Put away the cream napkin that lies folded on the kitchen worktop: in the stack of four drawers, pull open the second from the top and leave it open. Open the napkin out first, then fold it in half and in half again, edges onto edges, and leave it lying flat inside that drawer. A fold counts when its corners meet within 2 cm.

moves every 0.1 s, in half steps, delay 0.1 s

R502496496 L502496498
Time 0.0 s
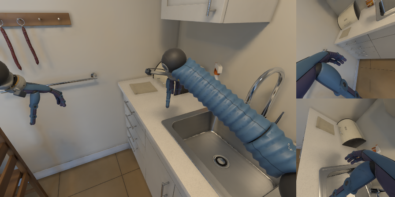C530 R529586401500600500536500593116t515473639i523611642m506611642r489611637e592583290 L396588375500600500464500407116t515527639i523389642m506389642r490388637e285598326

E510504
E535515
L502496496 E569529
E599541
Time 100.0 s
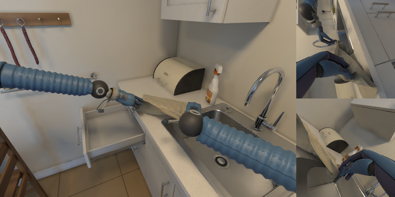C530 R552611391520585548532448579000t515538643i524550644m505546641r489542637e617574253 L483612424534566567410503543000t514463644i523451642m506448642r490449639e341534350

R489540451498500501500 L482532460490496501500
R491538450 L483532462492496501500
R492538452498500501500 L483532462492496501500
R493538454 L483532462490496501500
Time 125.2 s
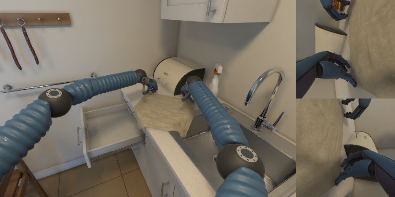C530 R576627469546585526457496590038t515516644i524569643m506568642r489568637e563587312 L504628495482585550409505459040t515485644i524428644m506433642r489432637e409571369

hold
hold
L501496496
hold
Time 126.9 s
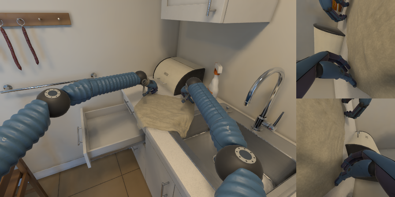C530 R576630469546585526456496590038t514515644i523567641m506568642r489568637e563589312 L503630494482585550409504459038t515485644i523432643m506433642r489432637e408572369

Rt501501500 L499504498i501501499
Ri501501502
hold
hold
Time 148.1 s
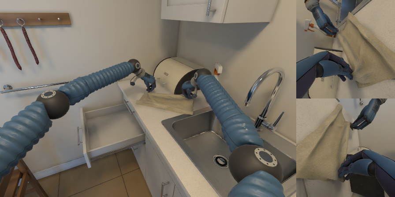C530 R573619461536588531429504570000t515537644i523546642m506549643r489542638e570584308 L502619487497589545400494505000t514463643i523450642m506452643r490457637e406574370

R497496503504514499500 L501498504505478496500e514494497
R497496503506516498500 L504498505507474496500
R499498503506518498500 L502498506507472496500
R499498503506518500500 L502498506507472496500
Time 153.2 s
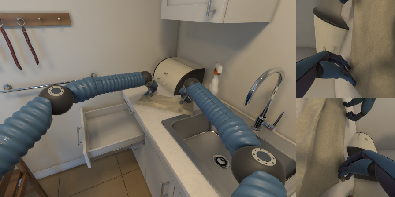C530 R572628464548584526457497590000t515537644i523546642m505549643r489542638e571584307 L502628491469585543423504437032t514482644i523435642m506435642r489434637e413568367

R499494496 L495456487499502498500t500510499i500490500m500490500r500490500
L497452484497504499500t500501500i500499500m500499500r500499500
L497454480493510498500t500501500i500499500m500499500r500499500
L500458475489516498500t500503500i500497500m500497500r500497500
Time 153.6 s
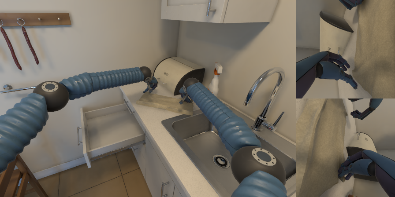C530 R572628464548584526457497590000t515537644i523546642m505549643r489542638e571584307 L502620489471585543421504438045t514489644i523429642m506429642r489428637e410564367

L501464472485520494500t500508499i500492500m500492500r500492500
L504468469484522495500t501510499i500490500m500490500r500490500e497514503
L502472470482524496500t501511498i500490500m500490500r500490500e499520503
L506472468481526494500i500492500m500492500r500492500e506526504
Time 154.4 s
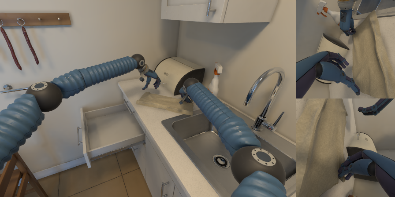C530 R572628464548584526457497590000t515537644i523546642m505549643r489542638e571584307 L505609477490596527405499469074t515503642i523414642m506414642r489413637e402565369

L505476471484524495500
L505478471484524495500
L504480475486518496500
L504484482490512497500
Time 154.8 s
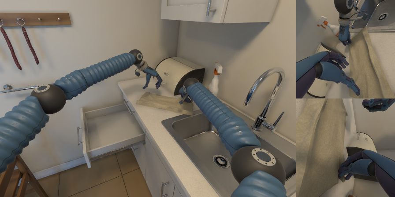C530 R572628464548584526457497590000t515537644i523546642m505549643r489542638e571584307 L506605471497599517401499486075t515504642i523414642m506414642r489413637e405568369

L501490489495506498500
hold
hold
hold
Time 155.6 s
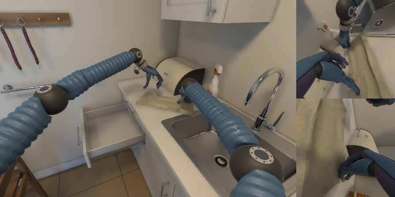C530 R572629463550584521466497594000t515537644i523546642m505549643r489542638e570583308 L507604469499599514401500490075t515504642i523414642m506414642r489413637e407568369

Rt500493500i500506500m501504499r500509499
Rt500492500i500506500r500509500
hold
Rt500497500
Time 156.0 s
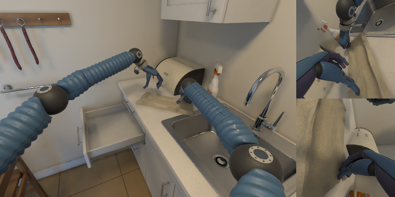C530 R572629463550584521466497594006t515532644i523553642m506553642r489552637e570583308 L507604470499599514401500490075t515504642i523414642m506414642r489413637e407568369

hold
Rt500498500i500501500m500502500r500502500
Rt500495500i500504500m500505500r500504500
Rr500504500
hold
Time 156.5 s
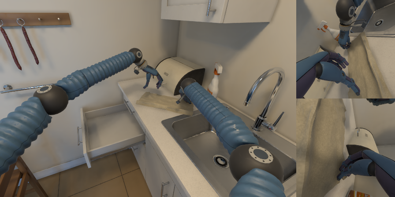C530 R572629463550584521466497594011t515529644i523555642m506555642r489556637e570583308 L507604470499599514401500490075t515504642i523414642m506414642r489413637e407568369

hold
Rt500495500i500504500m500503500r500504500
Rt500493500i500505500m500505500r500505500
hold
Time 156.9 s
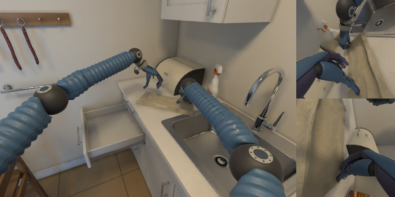C530 R572629463550584521466497594019t515525644i523559642m506559642r489560637e570583308 L507604470499599514401500490075t515504642i523414642m506414642r489413637e407568369

hold
hold
Rt500498500i500502500m499501500r500502500
R499494496t500495500i500504500m499504500r500504500
R499490496t500498500i500502500m500501500r500502500
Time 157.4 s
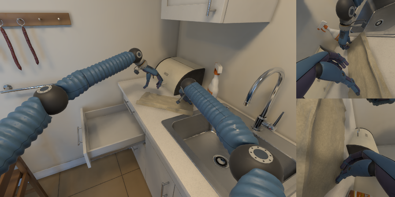C530 R572629463550584521466497594028t515520644i523563642m506563642r489564638e570583308 L507604470499599514401500490075t515504642i523414642m506414642r489413637e407568369

R499480496t500496500i500504500m500504500r500504500
R499468496t500494499i500506500m500506500r500506500
R498460494t500490499i500509500m500510500r500509500e481486513
R497458492t500498500i500501500m500501500r500501500
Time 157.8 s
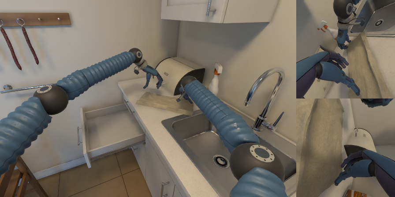C530 R572625463550584521466497594040t515515644i523570642m506570642r489571638e570582308 L507604470499599514401500490075t515504642i523414642m506414642r489413637e407568369

R499454490499500503500t500497500i500501500m500501500r500501500
R497456486496498508500t500496499i500503500m500503500r500503500
R496454476494496515500t500492499i500508500m500508500r500508500
R495454466490496520500t500489498i500510500m500510500r500510500
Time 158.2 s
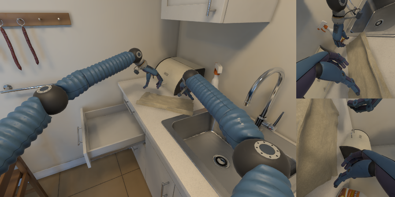C530 R571616461547586520465497594049t515510644i523574642m506574642r489575638e570577307 L507604470499599514401500490075t515504642i523414642m506414642r489413637e407568369

R495452460489496523500t500488498i500511500m500511500r500511500
R491456461487494524500m500507500
R493458460487494524500
R491462463489494523500
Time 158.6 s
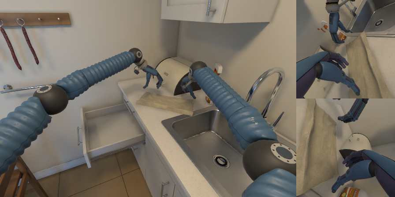C530 R569608453531594514462499592072t515498642i523586642m506586642r489587638e574575304 L507604469499599514401500490075t515504642i523414642m506414642r489413637e407568369

R493468468491496518500
R495476479492498513500
R498486488e484498510
R498494494499500503500
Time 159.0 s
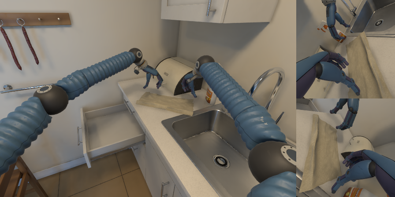C530 R567603447519598508460500591073t515498642i523586642m506586642r489587638e577574302 L507604469499599514401500490075t515504642i523414642m506414642r489413637e407568369

hold
hold
R496500493499506503500t500498499i500501500m500502500r500501500
R494506489498512505500t500494499i500504500m500505500r500504500
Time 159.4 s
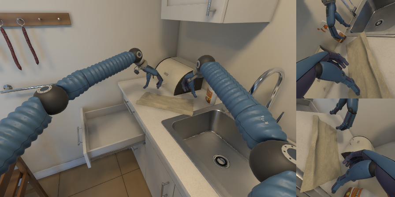C530 R567603447519598508460500592073t515498642i523586642m506586642r489587638e577573302 L507604469499599514401500490075t515504642i523414642m506414642r489413637e407568369

R493512486496520506500t500491501i500508500m500508500r500508500
R490518484494528506500t500491500i500508500m500508500r500508500
R487522481492532509500t500495500m500505500
R487524479493534511500t500496498
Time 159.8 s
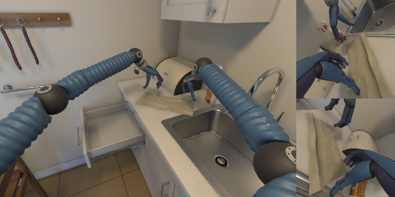C530 R566607444515599502476502597091t515489643i523595642m506595642r489595638e579573300 L507604469499599514401500490075t515504642i523414642m506414642r489413637e407568369

R486524477493536511500t500497499e499504503
R486524477492536509500e496502501
R488522479492534509500e494506506
R487526479491534510500t500500498e490510508
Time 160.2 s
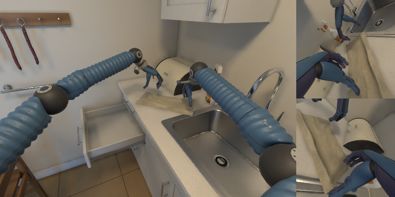C530 R563613440507600494501506600094t515487642i523595642m506595642r489596638e581573299 L507604470499599514401500489075t515504642i523414642m506414642r489413637e407568369

R488528479491532510500e492512507
R489524480494530508500
R492524484496522506500
R492526488497514503500
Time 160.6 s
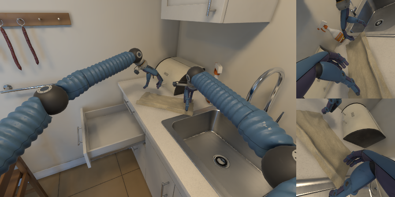C530 R560619435498599488523512596093t515487641i523595642m506595642r489596638e582573298 L507604470499599514401500490075t515504642i523414642m506414642r489413637e407568369

R494528489
R495528491499502503500
R496522489
R495514485500500500500
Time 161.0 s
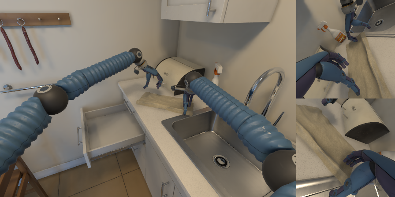C530 R559625434495599487527514595093t515487641i523595642m506595642r489596638e583576297 L507604469499599514401500490075t515504642i523414642m506414642r489413637e407568369

R493506479
R490498476
R490496476e506500494
R490496476
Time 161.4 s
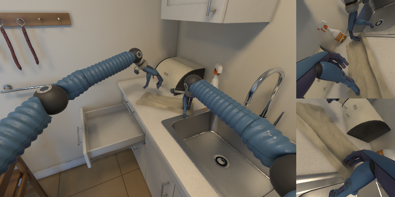C530 R557627430496599487527514595093t515487641i523595642m506595642r489596638e587577295 L507604469499599514401500490075t515504642i523414642m506414642r489413637e407568369

R492494475
R492496475
R490494478
R491494480
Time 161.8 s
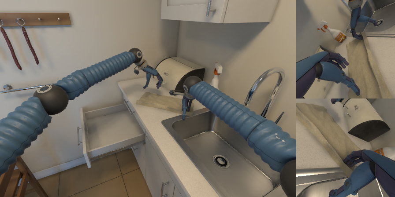C530 R556627425496599487527514595093t515487641i523595642m506596642r489596638e590576291 L507604469499599514401500490075t515504642i523414642m506414642r489413637e407568369

R493494486
R496496493
hold
hold
hold
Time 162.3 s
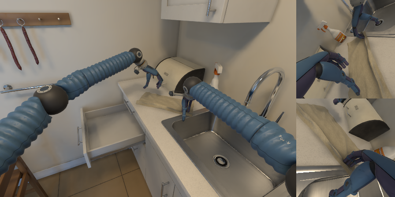C530 R555627423496599487527514595093t515487641i523595642m506596642r489596638e592576290 L507604469499599514401500490075t515504642i523414642m506414642r489413637e407568368

hold
hold
R497494499
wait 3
R497496492
R495498487500502500500
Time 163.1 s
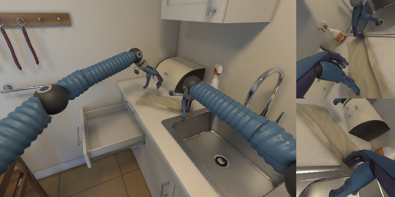C530 R555627423496599487527514595093t515487641i523595642m506596642r489596638e591576290 L507604469499599514401500490075t515504642i523414642m506414642r489413637e407568369

R495496485
R493496486
R497494491
R499490496
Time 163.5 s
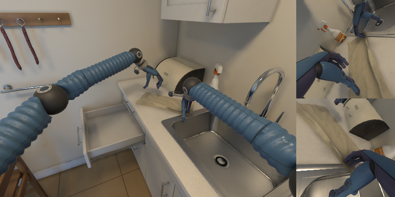C530 R554627421496599487528514595093t515487641i523595642m506596642r489596638e593576288 L507604469499599514401500490075t515504642i523414642m506414642r489413637e407568369

R501480504
R501470510e482488515
R505462515e477488520
R506456519501498497500t500501502i500498500m500498500r500498500e476490521
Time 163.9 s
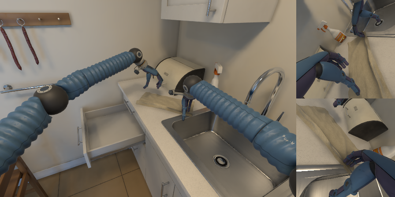C530 R554624422496599487528514595093t515487641i523595642m506596642r489596638e592574289 L507604469499599514401500490075t515504642i523414642m506414642r489413637e407568368

R508462523502492495500t500504501i500494500m500495500r500495500
R508460529504488494500t500510500i500491500m500491500r500492500
R514472533504480492500t500512500i500490500m500490500r500490500
R516480539505474490500i500489500m500489500r500489500
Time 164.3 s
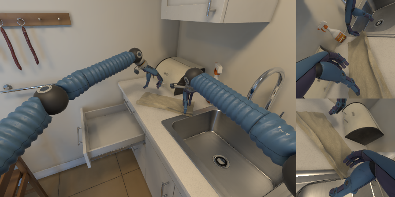C530 R556616427499599488524512596083t515492642i523590642m506590642r489591638e588571292 L507604470499599514401500490075t515504642i523414642m506414642r489413637e407568369

R517484543509472489500i500489500m500489500r500489500
R517486543508470487500i500489500m500489500r500489500
R516484541508468487500t500505498i500490500m500489500r500490500e463508534
R516486541508470487500t500505500i500490500m500490500r500490500
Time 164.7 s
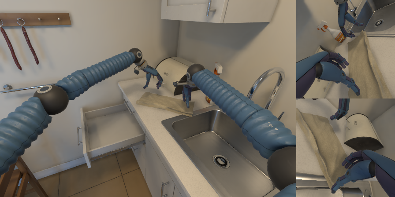C530 R561613436509599493504507600062t515499643i523576642m506576642r489577638e583572297 L507604470499599514401500490075t515504642i523414642m506414642r489413637e407568369

R516484541509470489500t500507501i500489500m500490500r500489500
R516488541509470489500t500508501i500489500m500490500r500489500
R516488539509470489500t500510501i500495500m500495500r500495500 L499498496
R516488535506472487500t500511501i500496500m500495500r500496500
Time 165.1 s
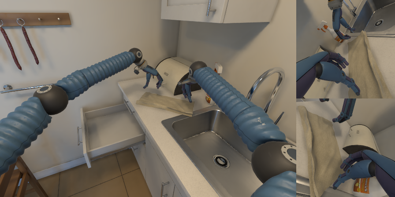C530 R565611446518598501482502598040t515507644i523562642m506563642r489563638e577573302 L507604469499599514401500490075t515504642i523414642m506414642r489413637e407568369

R512488528505478490500t500511500
R508490518504484494500t500507500i500499500m501500500
R503494508503492497500i499497499m500498499
Ri499500500m500499500
